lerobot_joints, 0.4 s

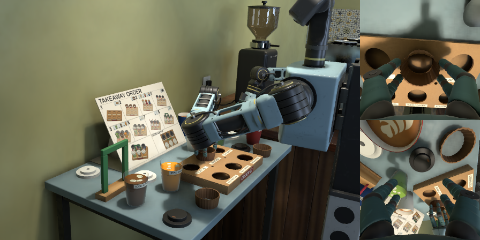R joints 112 101 -118 137 -91 69 71, 356 -289 128, 20 28 -94, -82 57 -1, 87, tips 19 -51 131, 19 52 131, -19 52 131, -19 -52 131. L joints 62 8 -74 90 -118 101 -16, 414 -41 70, 0 1 -100, -4 -100 -1, 73, tips 19 44 131, 19 -45 132, -19 -44 132, -19 43 132. Torso joints 701. Base. Camera -102 1223 612, 43 -85 -30, -89 -46 4
{"right_j1.pos": 111.9, "right_j2.pos": 100.8, "right_j3.pos": -117.8, "right_j4.pos": 137.0, "right_j5.pos": -91.4, "right_j6.pos": 69.4, "right_j7.pos": 70.8, "right_grip.pos": 78, "right_thumb_x.pos": 18.6, "right_thumb_y.pos": -51.3, "right_thumb_z.pos": 131.1, "right_index_x.pos": 18.6, "right_index_y.pos": 51.7, "right_index_z.pos": 131.0, "right_middle_x.pos": -18.6, "right_middle_y.pos": 51.7, "right_middle_z.pos": 131.0, "right_ring_x.pos": -18.6, "right_ring_y.pos": -51.6, "right_ring_z.pos": 131.0, "left_j1.pos": 62.5, "left_j2.pos": 7.6, "left_j3.pos": -74.4, "left_j4.pos": 90.4, "left_j5.pos": -117.6, "left_j6.pos": 101.1, "left_j7.pos": -16.1, "left_grip.pos": 65, "left_thumb_x.pos": 18.6, "left_thumb_y.pos": 44.4, "left_thumb_z.pos": 131.4, "left_index_x.pos": 18.6, "left_index_y.pos": -44.6, "left_index_z.pos": 131.6, "left_middle_x.pos": -18.6, "left_middle_y.pos": -43.9, "left_middle_z.pos": 131.6, "left_ring_x.pos": -18.6, "left_ring_y.pos": 43.4, "left_ring_z.pos": 131.5, "t1.pos": 701.0, "forward.pos": 0.0, "left.pos": 0.0, "turn_left.pos": 0.0}

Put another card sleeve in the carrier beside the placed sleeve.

{"right_j1.pos": 111.9, "right_j2.pos": 100.7, "right_j3.pos": -117.9, "right_j4.pos": 137.1, "right_j5.pos": -91.5, "right_j6.pos": 69.4, "right_j7.pos": 71.0, "right_grip.pos": 78, "right_thumb_x.pos": 18.6, "right_thumb_y.pos": -51.7, "right_thumb_z.pos": 131.5, "right_index_x.pos": 18.6, "right_index_y.pos": 51.1, "right_index_z.pos": 131.1, "right_middle_x.pos": -18.6, "right_middle_y.pos": 51.1, "right_middle_z.pos": 131.1, "right_ring_x.pos": -18.6, "right_ring_y.pos": -51.1, "right_ring_z.pos": 131.1, "left_j1.pos": 69.2, "left_j2.pos": 20.4, "left_j3.pos": -76.2, "left_j4.pos": 104.6, "left_j5.pos": -107.2, "left_j6.pos": 101.2, "left_j7.pos": -23.3, "left_grip.pos": 78, "left_thumb_x.pos": 18.6, "left_thumb_y.pos": 51.4, "left_thumb_z.pos": 131.4, "left_index_x.pos": 18.6, "left_index_y.pos": -51.6, "left_index_z.pos": 131.4, "left_middle_x.pos": -18.6, "left_middle_y.pos": -52.6, "left_middle_z.pos": 131.4, "left_ring_x.pos": -18.6, "left_ring_y.pos": 52.1, "left_ring_z.pos": 131.4, "t1.pos": 701.5, "forward.pos": 0.0, "left.pos": 0.0, "turn_left.pos": 0.0}
